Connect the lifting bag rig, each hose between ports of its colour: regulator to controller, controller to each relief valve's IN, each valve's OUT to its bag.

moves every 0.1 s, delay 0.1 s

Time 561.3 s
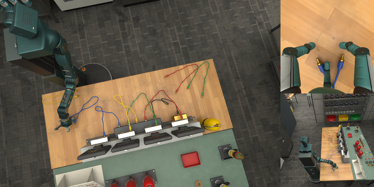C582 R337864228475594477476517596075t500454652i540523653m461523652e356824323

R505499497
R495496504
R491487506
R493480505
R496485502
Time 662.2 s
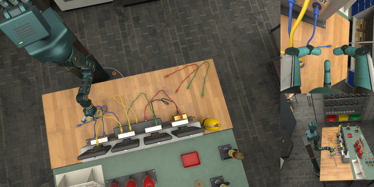C582 R392820241462574444407470523035t500474637i523513637m478513637e401789341

R452540497501521497500
R457546494502521497500
R462550490504521497500
R472552482504520499500
R482551474504520500500
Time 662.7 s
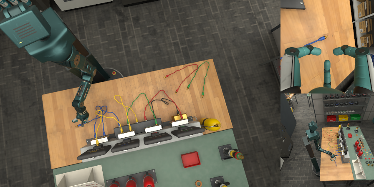C582 R368843239449579466421473555035t500474637i523513637m478513637e402790333

R493541473503516500500
R501527476501510500500
R504514485
R502504495500501500500
hold
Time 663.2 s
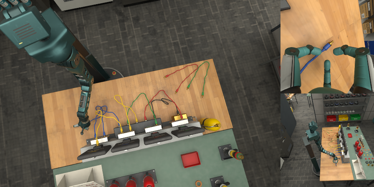C582 R366859228443580480434470569035t500474637i523513637m478513637e398790315

hold
R492510497
R484520494
R482521493
R485518495500500499500
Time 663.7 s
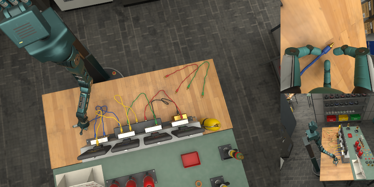C582 R361865227443580480434470569035t500474637i523513637m478513637e397789311

R490512497
R494507499
R498503499
R500501500
R500501500
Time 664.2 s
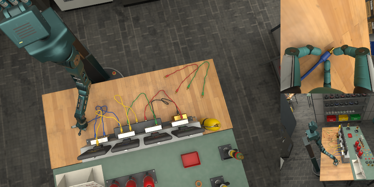C582 R357869225444580480434471569035t500474637i523513637m478513637e394788305

hold
Rt500504500i497498500m503499500
R500502500t500510500i492496500m507496500
Rt500502499i499499499m501499499
R500503501t500503498i496498497m504498497
Rt500504497i494496496m507496496
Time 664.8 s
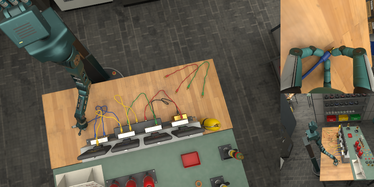C582 R357870225444580480434471569025t500480636i518511636m482511636e394788305

R500503500t500506498i492495496m508496496
R500503500
hold
R500502500t500505498i498499500m506496498
R500499500
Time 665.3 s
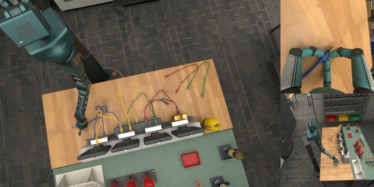C582 R357870225444580480434471569016t500482635i512507632m484509634e394788305

R500495500i499500501m506496497
R500491500t500504497i501501501m505497496
R500488501t500502499i503501502m503498498
R500490501t500501499i503502502m502499498
R500492500
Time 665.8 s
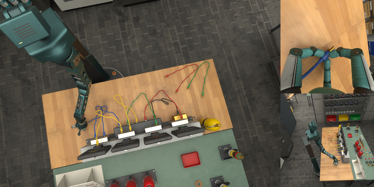C582 R357866226444580480434471569017t500482636i512507634m484509635e395788307

R500491499
R500490500t500503499i499500500m504498499
R500493500
hold
R500499500
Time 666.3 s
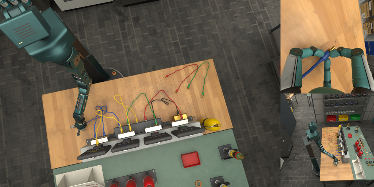C582 R357862226444580480434471569017t500482636i513508634m484509636e395789309

hold
R498500501i499499500m504497497
R491500507499502502500t500504498i499499499
R482499515498504503500m505497496
R471498523498505505500
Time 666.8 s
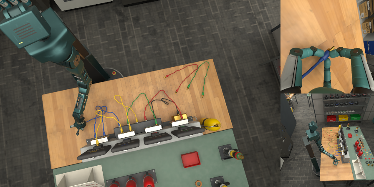C582 R354862228442579480436470571016t500482636i512507634m485509636e395789310

R463497529498506506500
R459497530499506507500
R458497528501505507500
R457499525502504505500i499499500m506496496
R455500522m505497497
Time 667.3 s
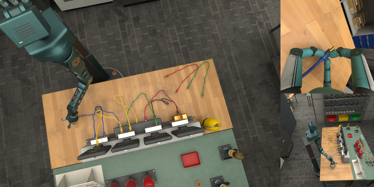C582 R333860243432572485446465577016t500482636i512507634m485509636e395790317

R453501520
R454501518
R462499514500499500500i501500501
R473498509499499499500
R486499505m505497496
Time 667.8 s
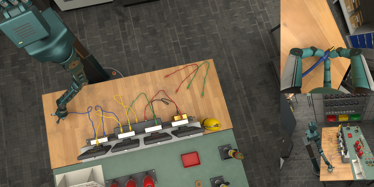C582 R310860252432572486447465577016t500483636i511507634m485509636e387789315

hold
hold
Rt500504497i499500499m506496496
Rt500505497i498499499m507496495
Rt500506496m508495494
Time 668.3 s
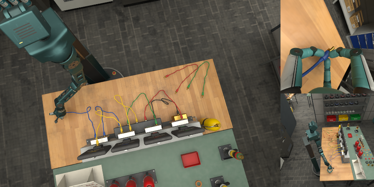C582 R308860253432572485447465577016t500483636i511507634m485509636e385788314

hold
R501496498500499501500t500507495i497499498m510494493
R504484494498497503500
R509471490496495506500t500508495
R515458486495493509500i498499500m511494492
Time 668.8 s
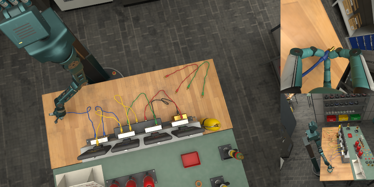C582 R309856251430569482445465576014t500483636i510506632m485509636e387789315

R519449484494492510500
R522446485494492510500t500509494i498499500m512493491
R525446486494491510500t500510492i496498498m514492489
R527447487493491510500t500511492m514491488
R528448487493491509500
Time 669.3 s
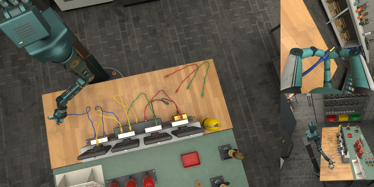C582 R321827242423553464441463571014t500483636i509505632m484509636e398791324

R529450486493491508500i497499500m515491488
R531451485492490508500
R533452484492490508500i499500502m515491488
R535454484492489507500
R538456485492488506500
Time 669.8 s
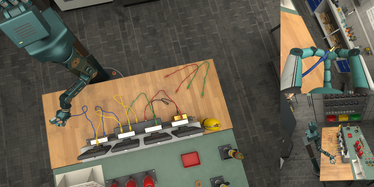C582 R338800234425535444434463565013t500483636i508505632m485509636e404791331

R540457486491488506500t500511491i499500502m515490487
R543460487492487505500i499500502m515490487
R545464487493486505500i500500502m515490487
R548469488493485504500m515490486
R552474490494484503500m514490487
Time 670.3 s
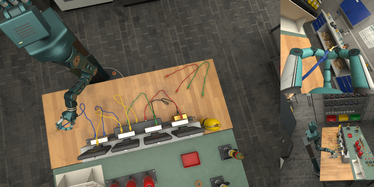C582 R362777226439518423423465553013t500483636i508505632m484509636e404790335

R556480492496483502500i500501502m514490487
R558487493498483501500i500501502m514490486
R559494496500482500500m514489487
R559499498502482500500i500501503m514489486
R560503500503481500500i500501503m514489486
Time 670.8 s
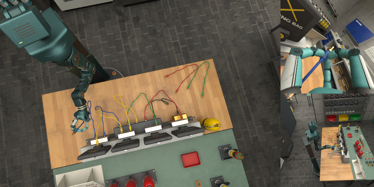C582 R394770223465514407411465528013t500483636i508505632m484509636e401790337

R560505503504481500500i500501503m514489486
R559508505505481500500i500501502m514489486
R558510506505482501500t500512491i499500500m514489486
R558513506505482501500i498500500m514489486
R557517504506483501500i498500499m514489486
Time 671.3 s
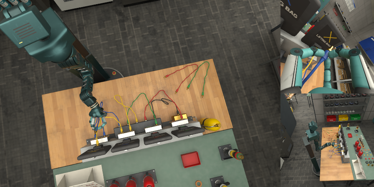C582 R427773225498521402407463494014t500483636i510506635m484509636e398790335

R555524498507485502500i498500500m514489486
R551530491508488503500i498500500m514489486
R545537486509491505500i498500500m514489486
R541542484510493506500i498500500m514489486
R538544483511494507500i498500500m514489486
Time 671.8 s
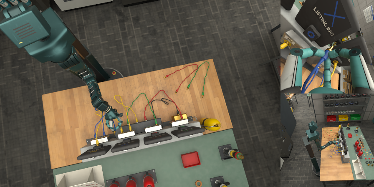C582 R455790222517535408414460469014t500483636i510506635m485509636e402791324

R534541484510495507500i498500500m514489486
R527533488508496505500i498500500m514489486
R518523492506498504500i497500500m514489487
R508511497503499502500i497500500m514489487
Ri497500500m514489487
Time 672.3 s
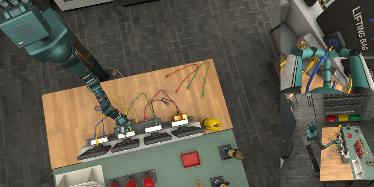C582 R470808215518549415421456457014t500483636i510506635m485509636e411789311

Ri497500499m514489486
Ri497500499m514489486
R500500500501500500500i497500499m514489486
Ri498500500m514489487
Ri498500500m514489487
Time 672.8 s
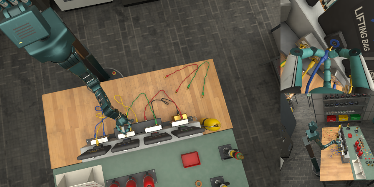C582 R470808215519550416421457457014t500483636i510506635m485509636e411788310

Ri498500500m514489486
R501498496i498500500m514489486
R501497492i498500500m514489486
R501498492i498500500m514489486
R501500494i498500500m514489486
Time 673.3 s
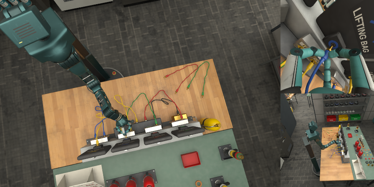C582 R471808213519550416421457457014t500483636i510506635m485509636e412788309

R501500495i498500500m514489486
R501499495i498500500m514489486
R502498497499504501500i498500500m514489486
R503497498498508503500i498500500m514489486
R503496499496507502500i498500500m514489486
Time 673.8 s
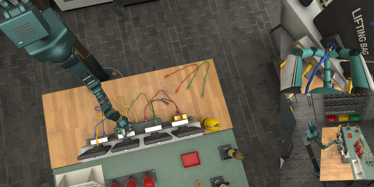C582 R471808211515550415420455460014t500483636i510506635m485509636e413787307

R502495498494503500500i498500500m514489487
R501497498494500499500i497500499m514489487
R501498498494500499500i497500499m514489487
R500499499495500499500t500511492i497500499m514489488
Ri497500499m513489488
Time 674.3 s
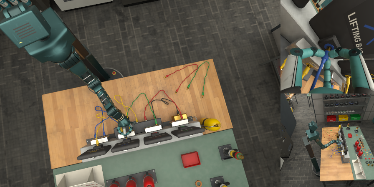C582 R472806211511541410419451468014t500483635i510506636m485509635e413788309

Ri497500498m513489488
Ri497500498m513489488
Rt500512491i495499497m515488486
Rt500517487i488495491m521485479
R500500499t500518485i486493489m523485476
R501501499i486493489m523485477
R501501498i486494489m523485477
R501500496t500518486i486494490m521485479
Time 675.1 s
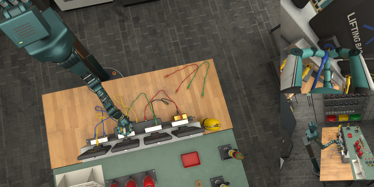C582 R472806211511540409419451468014t500484635i510506635m485509634e413788310

R501500495t500517486i487494490m521485479
R501501494t500517487i487495491m520486480
R501502495t500516487i489495492m520486481
Ri489496493m519486482
Rt500515488i489496493m519486482
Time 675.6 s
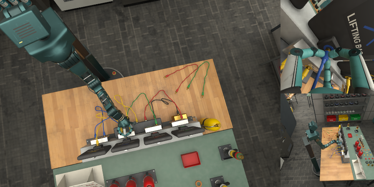C582 R472806209511540409419451468013t500484635i510506635m485509634e413788309

R501502497i490496493m519486482
Ri490496493m520486481
Ri489496493m520486480
Rt500516487i488495492m521485479
Rt500514489i489496493m519487483
R500501498500500500500t500506496i495498498m509494494
R500500500t500499500i500500501m501500500
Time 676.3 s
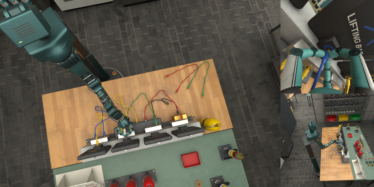C582 R472806209511540409419451469013t500484635i510506634m485509634e413788308

Ri501501500m499500500
R500501501500500500500t500498500i502501500m499501500
R500501504499498499500t500498500i503502500m498501500
R499502508497496498500t500495500i505503500m497502500
R498502510496495497500t500495500i508505501m495503500
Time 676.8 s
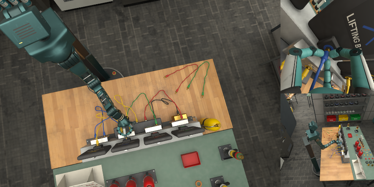C582 R472806210514538409419452468019t500481635i512507635m482510636e413788310

R497501510495495497500m494503500
R498500507t500498501i505503502m497502501
R499500503499499499500i503502501m501500501
hold
R500501499
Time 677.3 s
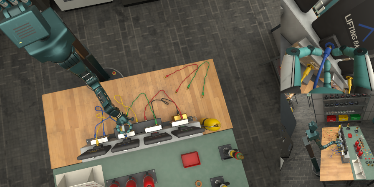C582 R471806214520532408419453466032t500476636i520511636m478513636e409789315

Rt500503500i499499500
Rt500506500i496498500m504498500
hold
Rt500504500i496498500m504498500
Rt500503500i496498500m504497500
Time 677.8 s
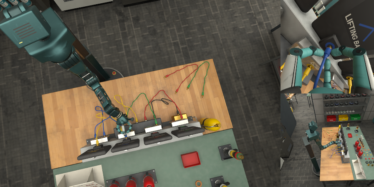C582 R471806214520532408419453466023t500481636i517510636m482510636e409789315

Rt500503500i496498500m504498500
Rt500503500i496498500m504497500
Rt500504500i496498500m504497500
Rt500504500i496498500m502499500
Rt500504500i496497500m500500499
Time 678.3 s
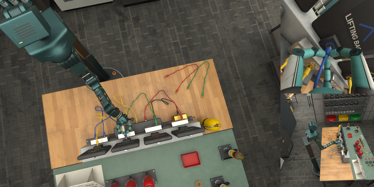C582 R471806214520532408419453466012t500486637i512507637m487508637e409789315

Rt500504500i496497500m499500499
Rt500504500i496497500
Rt500499500i498499500
Rt500508494i489493491m513493492
Rt500518484i477487475m525486477
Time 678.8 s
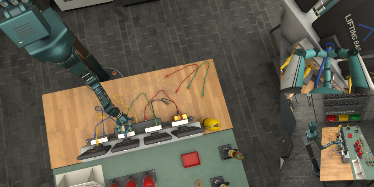C582 R471806214520532408419453466008t500489637i508505637m485509637e408789315

Rt500523479i472484466m530483469
Rt500525476i471483462m531482464
R501500497t500525475i472484466m531482463
R501499495t500525475i474485470
R502499492t500526474i473485469m532482461
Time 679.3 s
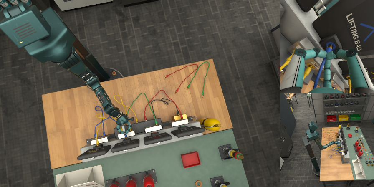C582 R471807214520533408419453465003t500490637i504503632m487508637e409789315

R503499488
R503500485
R504500482
R504500481
hold
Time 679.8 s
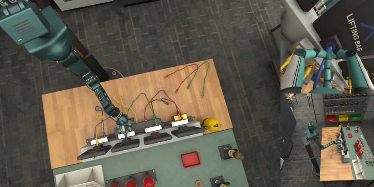C582 R471807214520534408419453465004t500490636i504502632m487508637e409789313

R504500481
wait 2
R503497490
R502494497
R502494497
R501494495
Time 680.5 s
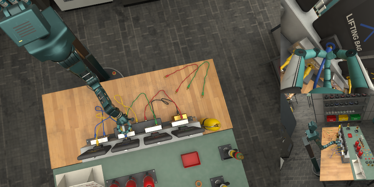C582 R471806214520534408419453465003t500490637i504502632m487508637e409789314

R502495492
R504496489m532481460
R504497485
R504498482
R503499485
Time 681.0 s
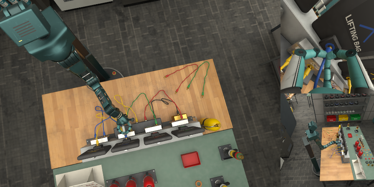C582 R472806213520534408419453465003t500490637i504502632m487507637e410789313

Rt500527473
hold
hold
R502499493
R501499498499500500500
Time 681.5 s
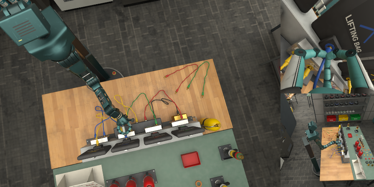C582 R472806213520534408419453465003t500490637i504502632m487507637e410789312

R500499500500500500500
R500499501
hold
Rt500526473i474485470m532482461
Rt500524478i477487476m529483467
